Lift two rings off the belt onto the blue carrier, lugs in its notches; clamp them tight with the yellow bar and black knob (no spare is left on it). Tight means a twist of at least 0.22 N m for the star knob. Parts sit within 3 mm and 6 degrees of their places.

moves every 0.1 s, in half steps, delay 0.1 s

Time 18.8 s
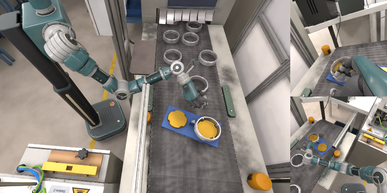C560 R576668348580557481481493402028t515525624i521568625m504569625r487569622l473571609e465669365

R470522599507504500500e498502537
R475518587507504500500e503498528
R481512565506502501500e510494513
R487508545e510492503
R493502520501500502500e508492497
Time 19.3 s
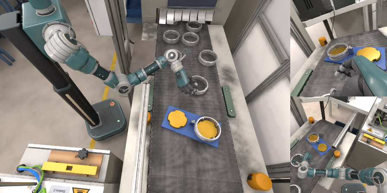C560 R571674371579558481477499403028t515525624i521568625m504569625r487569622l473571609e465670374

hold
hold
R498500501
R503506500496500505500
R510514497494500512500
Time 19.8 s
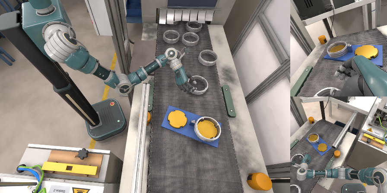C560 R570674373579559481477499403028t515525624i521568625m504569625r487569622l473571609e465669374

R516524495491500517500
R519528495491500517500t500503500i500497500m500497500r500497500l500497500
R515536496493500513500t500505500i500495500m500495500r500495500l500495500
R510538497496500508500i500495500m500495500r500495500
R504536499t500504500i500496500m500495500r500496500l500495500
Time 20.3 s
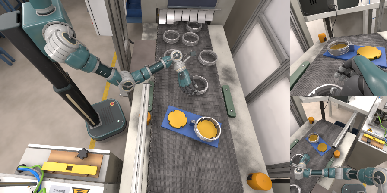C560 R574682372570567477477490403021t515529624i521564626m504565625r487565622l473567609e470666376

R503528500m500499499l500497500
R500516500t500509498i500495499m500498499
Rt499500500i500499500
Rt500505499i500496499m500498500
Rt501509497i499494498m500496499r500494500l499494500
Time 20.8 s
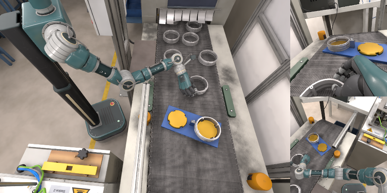C560 R575687372570568476477489403011t515534624i521560625m504561625r487562622l474564609e470665377

Rt502517494i499490497m500495499r500493500
Rt502517493i499490496m500495498
Ri500489496m500497499r500498500
Ri500487495m500497499r500499500l498498500
Rr500499500
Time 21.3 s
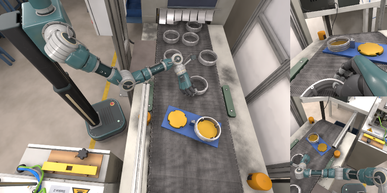C560 R575687371570568476477489403003t516540622i521558625m504557624r488556622l474558609e471665377

Rm500496499r500498500
Rt501515494
hold
hold
R498492501509500498500
R497480500518500497500
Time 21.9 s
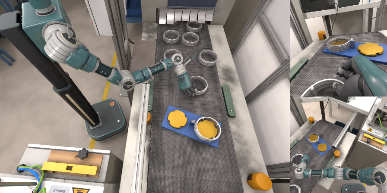C560 R575687371570568476477489403003t516540622i522558625m504557624r488555622l474557609e471665377

R496466498528502494500t500512496i499489496r500498500l499498500
R491454494532502493500t501509497i499492497m500497499r500497499
R470448477530502493500t502512496i499493498r500496498
R444448457522502496500t503516494r501494498e470526460
R424458437513502498500t504520492i499494498r501496498e459532446
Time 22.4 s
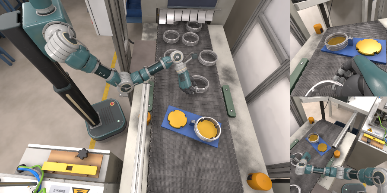C560 R572678369573568492476513404005t514536624i521555624m504557624r487555622l473555609e468667375

R416466426506504501500t504521492i499493498m500497499e450532440
R411476422502508499500i499492497m500496498r501496498l500499500e443532445
R407480425500512497500m500495498e441530452
R405486429499520496500
R409490426499528496500r500497499e445526497
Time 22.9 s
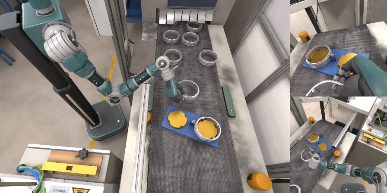C560 R550671351573568490471518406004t514537623i520555625m504556624r488555622l473554609e454676362

R420500418500536497500e456520511
R431510409500540500500e470512513
R448516409500540503500e484506512
R460518415498536504500e496502508
R473516435500528503500e503500500
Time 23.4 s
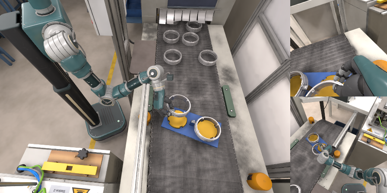C560 R533673329567567469444518419004t514537623i520555625m504556624r487555622l473554609e444680362

R482510456498520501500
R490504477
hold
hold
hold
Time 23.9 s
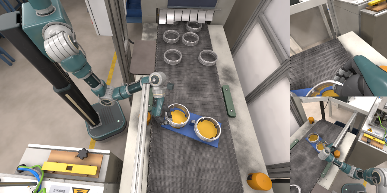C560 R530675320562568461435516426004t514537623i520555625m504556624r487555622l473554609e444680362

R497498502502500499500
R498500501
R504512495505498496500
R507524490508496494500
R506530491
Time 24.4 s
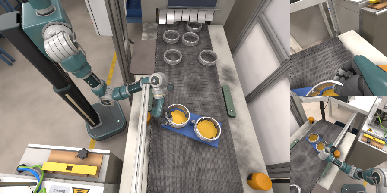C560 R531677320563568463436518425004t514537623i520555625m504556624r487555622l473554609e444680362

R502526496
R497520500
R496516501
R496510501
hold
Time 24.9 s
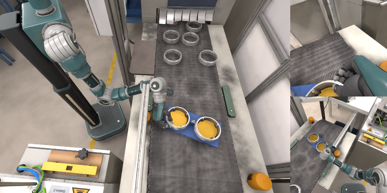C560 R532684319564568464437520425004t514537623i520555625m504556624r487555622l473554609e441681362

R498498501502498499500
Rt505520492i500492497l499501501
hold
Rt502511497i500496499m500497499r500498499l499500500
Rt499500500i499500500m500499500r500499500l500500499
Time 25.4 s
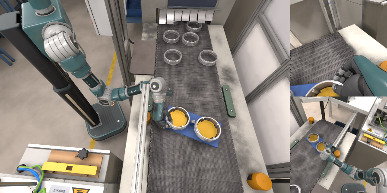C560 R532684319565568465438521425004t515537623i521555625m504556624r487555622l473554609e441681362

Rt500499500i500501500m500501500r500501500l500501500
R498496501t500499500i500502500m500502500r500502500l500502500
R497494502t500499500i500502500m500503500r500503500l500503500
R497494502t500498500i500503500m500503500r500503500l500503500
R497490502496500501500t500492500i500509500m500508500r500511500l500509500
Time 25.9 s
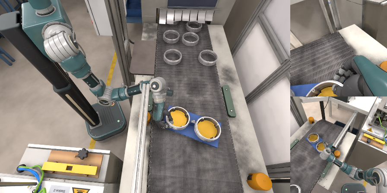C560 R532683319565567465438521425009t514534624i520558625m504559624r487557622l473556609e441681362

R497482502490502500500t501492500r500511500l498513500
R497470502483502501500t501496500i500504500m500504501r500506500l500508500e505496486
R495460504478502501500t501494500i501506500m500506501r500506500l500510500e504496482
R489458506476502501500t500491500i501509500m500509500r500509500l500511500e501498482
R484464512476500501500
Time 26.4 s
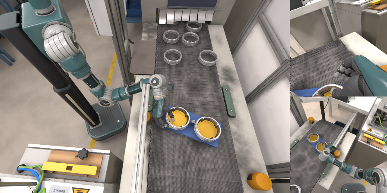C560 R531676319564563456436511424028t515525624i521568625m503569625r487569622l473571609e442681360

R483472513480500500500
R484478509486500501500l500501500e493502508
R491486504491502502500e497502512
R495494504
R497498502499500498500
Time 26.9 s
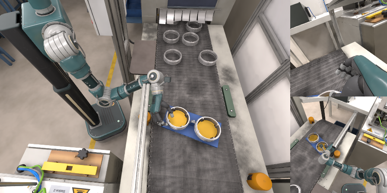C560 R528671321563558447436500423041t515519624i521575625m503575625r487576622l473578609e440681360

hold
hold
Ri500501500
Rt500496501i499505501m501496499r500499499
Rt500487502i497515502m501481488r501486493l501493500
Rt501478501i496520501m501473471r502469477l504473491
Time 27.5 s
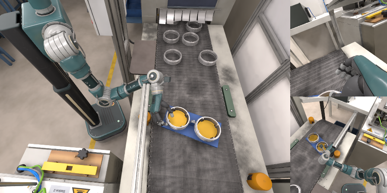C560 R528671321563557447436500423043t515518624i521576625m504574624r487576622l473578609e440681361

Rt500476498i495524497m502475456r502468458l506464473
Rt500483497m501488468r501482456l505471458
Rr500495472l502488464
Rm501499494r501499491l500498482
Rm500500495r501500498l501500495
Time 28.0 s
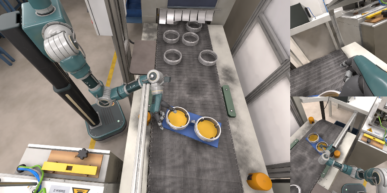C560 R528671321563557447436500423070t515489623i515605624m506543579r489541571l479538568e440681361

Rr501500498l501500498
Rt501501500i500494501r500500497l500501496
R483490511494496499500t501506501i500487502r500500497
R464480522488492497500t500511501i500483501
R440466533478488494500t500515501i500486501
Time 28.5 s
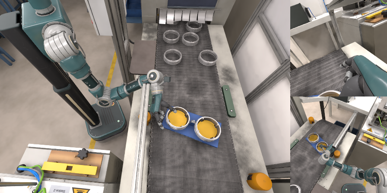C560 R528670321564556447437499423065t515491624i515599625m506543574r490540567l479539560e439682360

R424456535473484491500t500513500i500488500
R408450525469482489500t500511500i500489500e398506452
R401448505469482486500t500512500i500496500e385494435
R406454469476484485500t500505500i500499500e382482424
R419464433486488485500t500504500i500494500e387470425
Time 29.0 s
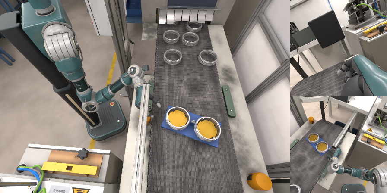C560 R509659328575539446447485416036t515511625i515579625m506543574r490540566l478539559e417683352

R438474406497494490500t500499500i500499500e407464430
R453482392505500494500t500503500i500498500e428462442
R465484385510504497500t500504499i500495499e448466452
R470486385516504501500t500513499i501487498m500500497r500500498l500501498e463470458
R468482386518504507500t500502500i500501500m500500501r499500500l501500500e476470458
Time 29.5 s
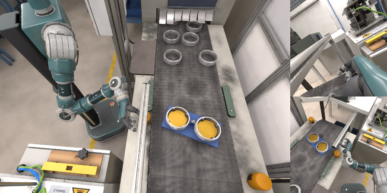C560 R494653305580532449451488414029t515516624i515575625m506543574r490540566l478539559e394675336

R464474389518506511500m500500501r500500501e483470455
R454464394519506518500i499507501l500500501e488464451
R443458402518504524500e487458447
R429450416516500531500e477452447
R417450430515498533500e466448453
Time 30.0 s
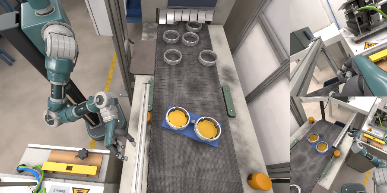C560 R483646278574549454449495414027t515518624i515576625m506543574r490540566l479539559e388666324

R404456447515492536500e450448470
R394466460514486535500e432448489
R387480473514480532500e415458517
R384494483513478527500e426486544
R385512495513474523500e452524572
